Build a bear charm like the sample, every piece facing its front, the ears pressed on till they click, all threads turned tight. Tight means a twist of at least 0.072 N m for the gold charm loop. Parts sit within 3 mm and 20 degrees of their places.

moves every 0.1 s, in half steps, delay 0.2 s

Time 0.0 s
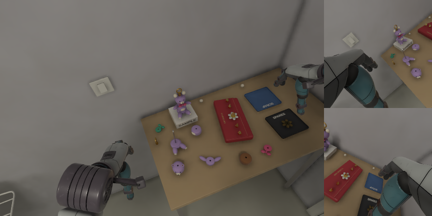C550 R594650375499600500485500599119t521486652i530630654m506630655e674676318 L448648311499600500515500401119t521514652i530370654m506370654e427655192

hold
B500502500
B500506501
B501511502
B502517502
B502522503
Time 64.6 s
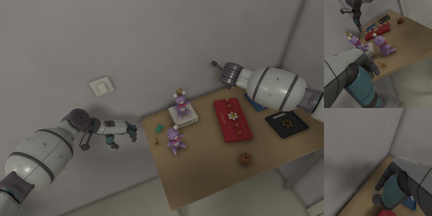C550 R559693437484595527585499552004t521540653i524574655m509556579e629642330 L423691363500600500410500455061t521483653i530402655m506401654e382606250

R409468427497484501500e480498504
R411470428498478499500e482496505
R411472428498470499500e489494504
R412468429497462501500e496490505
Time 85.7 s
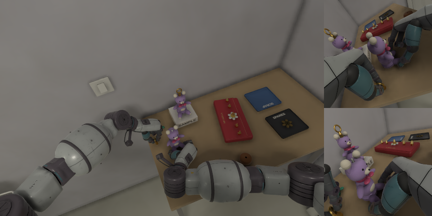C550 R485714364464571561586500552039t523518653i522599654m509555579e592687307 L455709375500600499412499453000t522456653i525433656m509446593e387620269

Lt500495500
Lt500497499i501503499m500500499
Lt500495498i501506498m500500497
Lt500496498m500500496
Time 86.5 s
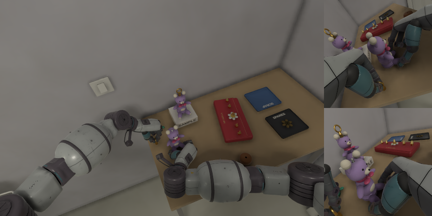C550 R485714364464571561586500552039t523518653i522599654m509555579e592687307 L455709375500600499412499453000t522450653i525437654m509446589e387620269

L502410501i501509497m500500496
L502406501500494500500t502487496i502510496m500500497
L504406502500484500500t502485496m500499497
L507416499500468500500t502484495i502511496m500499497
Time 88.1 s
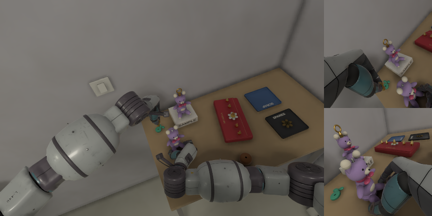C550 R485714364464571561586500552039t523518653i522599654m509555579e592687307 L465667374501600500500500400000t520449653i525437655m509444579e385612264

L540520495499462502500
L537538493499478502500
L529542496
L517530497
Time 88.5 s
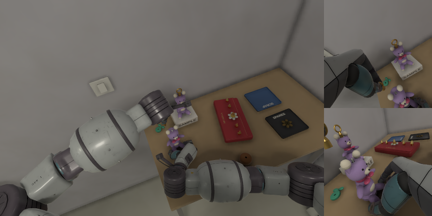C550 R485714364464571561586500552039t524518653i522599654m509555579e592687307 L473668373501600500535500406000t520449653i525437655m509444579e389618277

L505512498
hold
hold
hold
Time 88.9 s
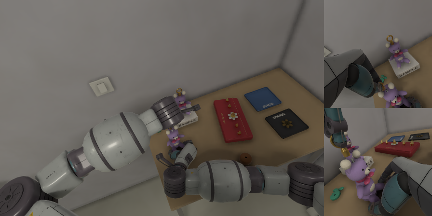C550 R485714364464571561586500552039t524518653i522599654m509555579e592687307 L477674372500600500538500407000t520449653i525437655m509444579e392622282

L504508497502504501500
L509512495504506502500
L506514496503506499500
L503512499
L500512500500500500500
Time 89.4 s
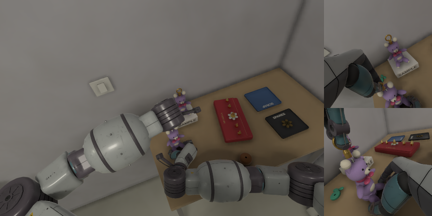C550 R485714364464571561586500552039t524518653i522599654m509555579e592687307 L478675371499600502536502407000t520449653i525437655m509444579e391622281

L500510500
hold
L500502500
hold
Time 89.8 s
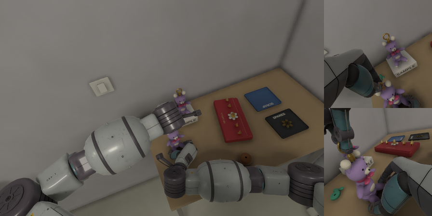C550 R485714364464571561586500552039t524518653i522599654m509555579e592687307 L478678371499600502535502406000t519449653i525437655m509444579e391623281

hold
L498502504497538501500t503485495i503516494
L496500505494576499500
L495500502495584497500
L497500501499578497500t503484494
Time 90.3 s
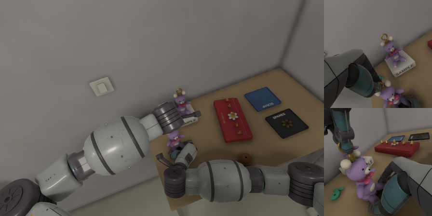C550 R485714364463571561586500552039t524518653i522599654m509555579e592687307 L478678372499600501524501403000t520449653i525438654m509444579e390621278

L499500502501574498500
L499500502499572497500
L499500502499568497500
L499500502499568497500
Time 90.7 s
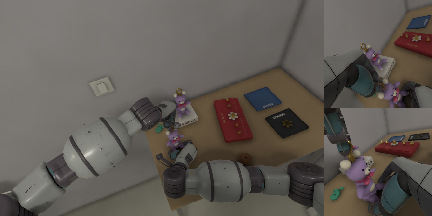C550 R485714364464571561586500552039t523518653i522599654m509555579e592687307 L478678372499600499465499406000t520449653i527439654m509444579e386616269

L499500502499568497500
L501500503499570497500e510510529
L501500503499572497500
L501500503498578499500
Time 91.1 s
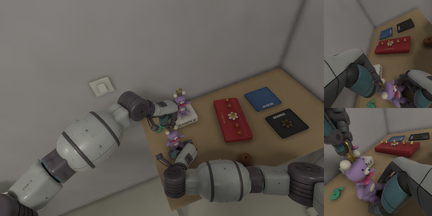C550 R485714364464571561586500552039t523518653i522599654m509555579e592687307 L478678372499600499424499435000t519450653i527439654m509444579e387617270

L500500500498588499500
L500500500498596499500
L500500500497604501500e553538592
L502500501497608501500
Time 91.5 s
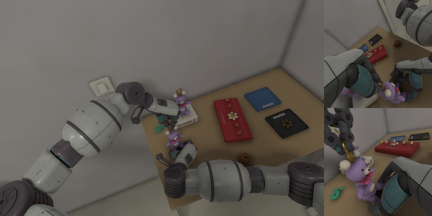C550 R485714364464571561586500552039t523518653i522599654m509555579e592687307 L479678372500600500401500489000t519450653i527439654m509444579e391622281

L502500501497608501500e565526596
L501500498498596504500
L500498500498556504500
hold
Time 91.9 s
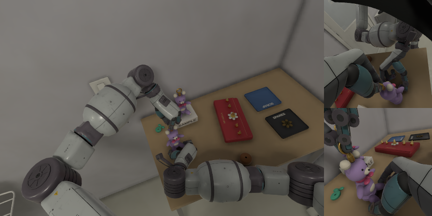C550 R485714364464571561586500552039t523518653i522599655m509555579e592687307 L479678371501600500422501563000t518450653i527439654m509444579e403629299

hold
Lt506483494
Lt504489497i501509497
L500500500t501498499i500502499
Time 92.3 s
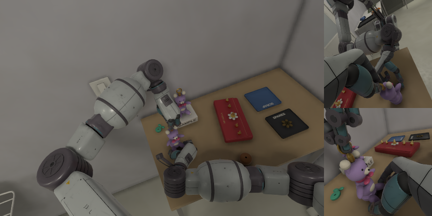C550 R485714364464571561586500552039t524518653i522599655m509555579e592687307 L479678371500600499440501580000t518450653i527439654m509444579e407630305

L498500499500498500500t499500500i500499500
L498500499500496500500t500501500
L499500502500484500500i500498501
L499500502500448500500t501500500
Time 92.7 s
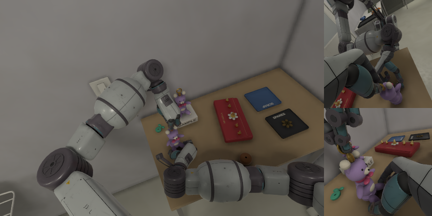C550 R485714364464571561586500552039t524518653i522599655m509555579e592687307 L479678371500600499439500580000t518452653i527439654m509444579e407630305

L499498502500412500500t501502499i500495501e449478431
L497496501500398500500t502507500i498487501m500501505
L495496502501396498500t504512499i497481499m500502509
L497498501501398498500t505516499i496473498m500502509
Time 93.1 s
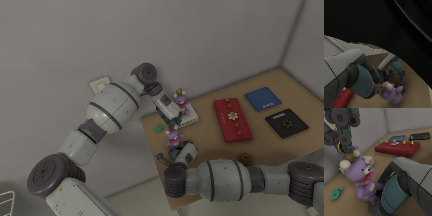C550 R485714364463571561586500552039t524518653i522599655m509555579e592687307 L479678372499600499415499553000t517453653i527438655m509444579e401628298

L499496502504402497500t504518499i495474496m500501508
L499496502504412497500t501511501i496481498m500501504
L498496499504422497500t499504501i499499501m500500504
L500498500503426499500t499498501i501508503
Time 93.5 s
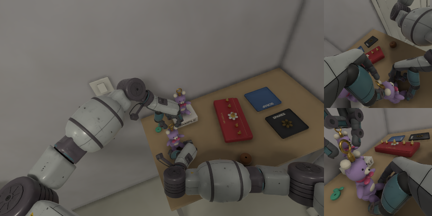C550 R485714364463571561586500552039t524518653i522599654m509555579e592687307 L478677372498600498402498480020t522469652i523411653m509446589e391621280

L500498500503430499500t499496500i501510502m500499502
L500498500503432499500
L498500499503432499500t500498500
L498500499502432501500
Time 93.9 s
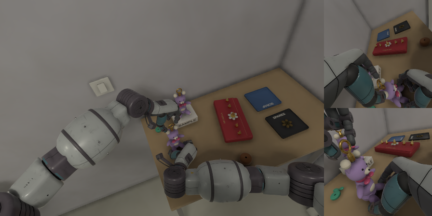C550 R485714364464571561586500552039t524518653i522599654m509555579e592687307 L478677372499600498428498430023t522472653i522412655m509446593e387616270

L500500500502430501500
L500500500502426501500e508510524
L500500500501418503500
L500498500501412503500
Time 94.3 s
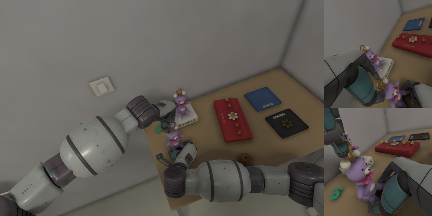C550 R485714364464571561586500552039t524518653i522599654m509555579e592687307 L478677372500600498472498404020t521470653i523414655m509446593e386616269

L500500500501404503500e538540583
L500500500500406504500
L500498500500440504500
L502498501500478504500
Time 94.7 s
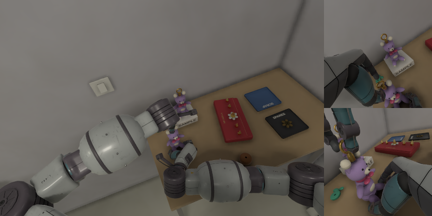C550 R485714364464571561586500552039t524518653i522599654m509555579e592687307 L477677371502600499537498407020t521470653i523414655m509446593e391622281

hold
hold
L500508500500486500500i500501500
L499514502500476500500t500496500i500504500
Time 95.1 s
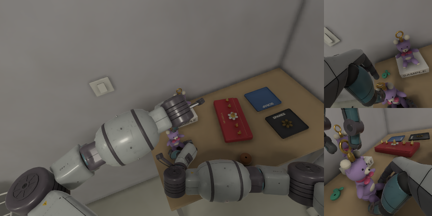C550 R485714364464571561586500552039t524518653i522599654m509555579e592687307 L477676371500600499560500420020t521470653i523414655m509446593e396626289

L499510502499484502500
L499504502t500496500i500505500
Lt500496500i501505500
L500500500500510500500i501505500
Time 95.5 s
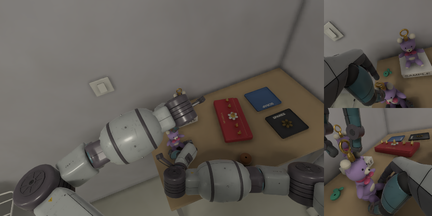C550 R485714364464571561586500552039t524518653i522599654m509555579e592687307 L477678372500600499569500427016t522468653i523416655m509446593e398628292

L501500503500548500500t500497500i501505500
L501500503498586499500t499496500i500504500
L498500499499598497500t500496500i500504500
L498500499502596496500t500496500i500505500
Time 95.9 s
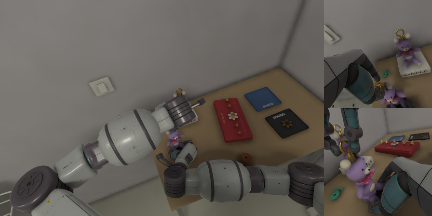C550 R485714364463571561586500552039t524518653i522599654m509555579e592687307 L477678372499600499557500418010t522464653i524422655m509446593e396627288

L500498500502588496500t500496500
Rt499522496 L502500501500578496500t500496500i501505500
L501500503500574496500t500501500i501505500
L500500504500572496500t500499500i500502500
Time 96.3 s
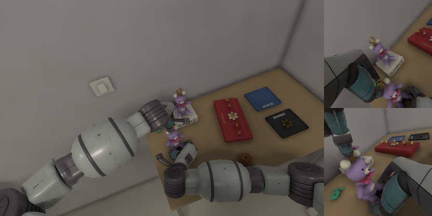C550 R485714364464571561586500552039t524518653i522599654m509555579e592687307 L477678372498600498490498401003t522460653i524427655m509446593e387618272

L498500504500568496500t501493498i501506498m500500498
L499500502500566496500t501485496i502510496m500501496
L502500501499568497500t501483494i502514494e505500518
L502500501499570497500t501487496m500500496
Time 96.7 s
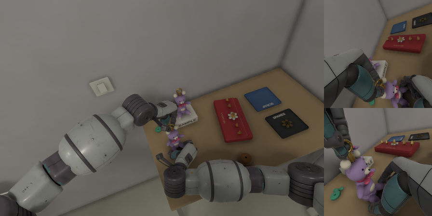C550 R485714364464571561586500552038t523518653i522599654m509555579e592687307 L478678372499600499440498420000t522459653i524430655m509446593e386616269

L501500503499572497500t500496499i501506498m500500496
L502502501498578499500t500496499m500500496
L500502500497588501500t500495498i501505498m500500496
L501502498497596501500t500493498i501507498m500500496
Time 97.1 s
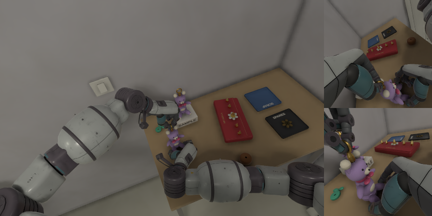C550 R485714364464571561586500552039t523518653i522599654m509555579e592687307 L478678372500600500408500460000t523449651i526438652m509446588e388618274

L503502499497604501500t500492497i501508497m500500496
L501502498497608501500m500500496
L500502500497608501500t501491497i501508497m500499497e564526593
L500502500498590504500
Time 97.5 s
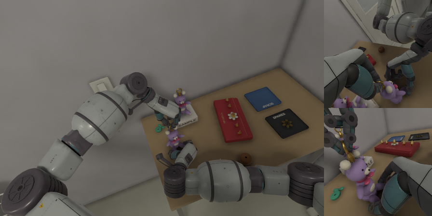C550 R485714364464571561586500552039t523518653i522599654m509555579e592687307 L479678372500600500404500530000t522448651i526438652m509446582e397626291

L500502500498550504500m500498498
hold
hold
hold
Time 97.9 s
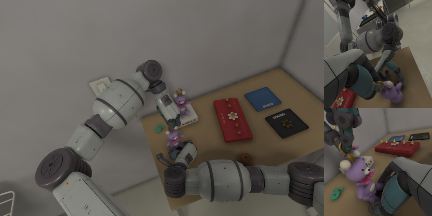C550 R485714364463571561586500552039t523518653i522599655m509555579e592687307 L479678372501600500439501579000t522448651i526438652m509445579e407630305

Lt501495498i501505498
L500502500499498502500t500499500i500501500
Lt500501500i500499500
L497502501500490500500
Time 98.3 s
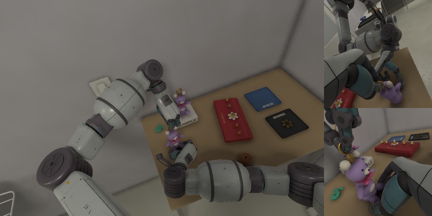C550 R485714364464571561586500552039t523518653i522599655m509555579e592687307 L479678372500600499440501580000t522448651i526438653m509444578e407630305

L499502502500454500500t500501500i500499500
L499500502502418501500i500498500e450480434
L496498500502400501500t500504500i499495500
L495498502501396498500t500512500i498485501m500502504
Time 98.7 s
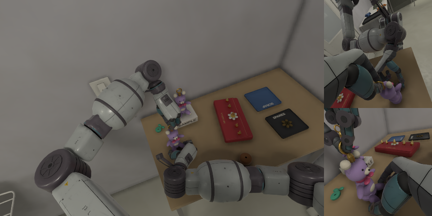C550 R485714364463571561586500552039t523518653i522599655m509555579e592687307 L479678372499600499428500570000t522450651i526437653m509444578e405629303

L496498503502398496500t500519501i497478501m500501504
L499496502504400497500t500523501i496474501m500500507
L499496502504410497500t500512502i497478501m500500505
L500496500504420497500t500503501i499494501m500501509
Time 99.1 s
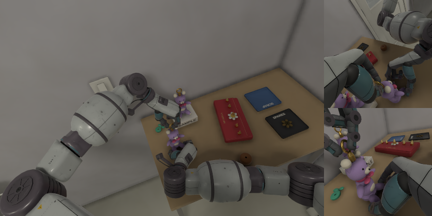C550 R485714364463571561586500552038t523519653i522599655m509555579e592687307 L478678372498600498400498502005t521461652i524425653m509445581e393623285

L500498500503424499500t500497501i500504501m500500507
L500498500503428499500t500497500i501508501m500500506
L498500499503432499500
L498500499503434499500
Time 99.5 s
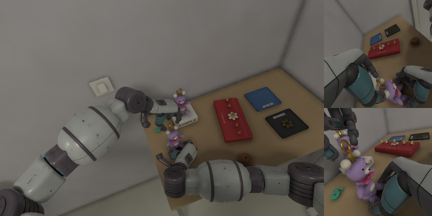C550 R485714364463571561586500552038t523518653i522599655m509555579e592687307 L478677372499600498418498442024t521472653i522408655m509446590e387617272

L498500499503432499500
L500500500502432501500
L500500500502430501500e509508522
L499500502501422503500
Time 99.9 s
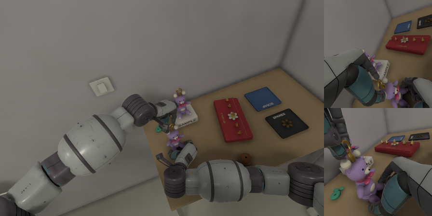C550 R485714364464571561586500552038t523518653i522599655m509555579e592687307 L477677372500600498457499410020t521470653i522413655m509446593e386616268

L499498502501414503500
L500500500501406503500e535534579
L500500500501402503500
L500498500501428503500
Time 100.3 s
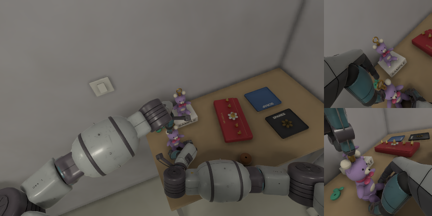C550 R485714364464571561586500552038t523518653i522599655m509555579e592687307 L477677372501600499514499401020t521470653i522413655m509446593e389619275

L503500499500468504500
hold
hold
hold
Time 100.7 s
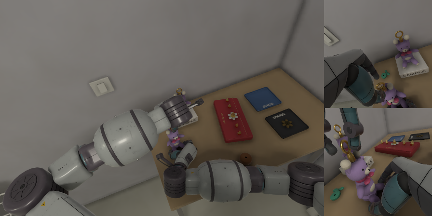C550 R485714364463571561586500552039t523518653i522599654m509555579e592687307 L477677372501600500560500420020t521470653i522413655m509446593e395625289

hold
L498506499498464499500t500499500i500504500
L499510497498432499500t500497500i501507500
L503510499499450502500
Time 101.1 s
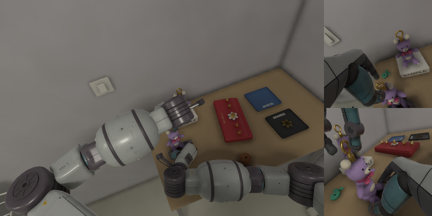C550 R485714364464571561586500552039t523518653i522599655m509555579e592687307 L477677372499600500560500420020t521470653i522413655m509446593e396626289

Lt500496500i501507500
Lt500496500i501506500
L496500498500508500500t500496500i501506500
L499502502500544500500t500496500i501507500
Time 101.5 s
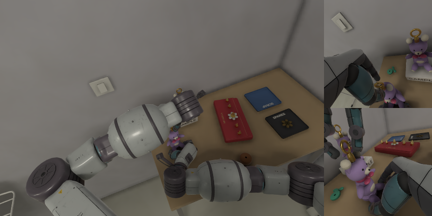C550 R485714364463571561586500552039t523518653i522599654m509555579e592687307 L477678371500600499583500444014t522468653i523420655m509445593e402631297

L501502503500582500500t500496500i501507500
L499498502501600498500t500495500i501507500
Rt501522496 L498498499501602498500t500495500i501507500
L500498500502596496500t500495500
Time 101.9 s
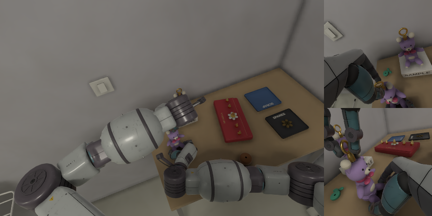C550 R485714364463571561586500552039t523518653i522599654m509555579e592687307 L477679372499600498561499421006t522463653i525428656m509445593e396627290

L501498503500588496500t499500500i500503499
L501500503500582496500t500494498i501508497m500500499
L499500502501574494500t501488496i502514495m500501496
L499500502500570496500t502483495i503517494
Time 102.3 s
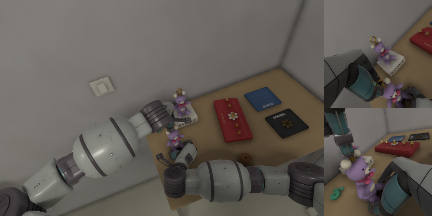C550 R485714364464571561586500552038t523518653i522599654m509555579e592687307 L477678372498600498494498400000t522459654i525433656m509445593e388618273

L499500502502568496500i502514494m500500496
L501500503500568496500t501490497i502511496m500500496
L500502500499568497500t500496499i501507498m500500496e506500519
L500504500498570499500t500499500i500502500m500500496
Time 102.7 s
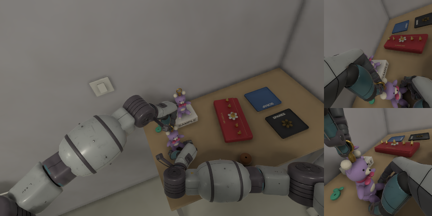C550 R485714364464571561586500552039t523518653i522599655m509555579e592687307 L478678372499600500443499418000t522453652i526438654m509446589e386616268

L500504500498572499500t499501500i499501499m500499497
L500504500498576499500m500499499
L500504500498586499500t500498499i500502499m500500501
L500504500498596499500t501495499m500500501
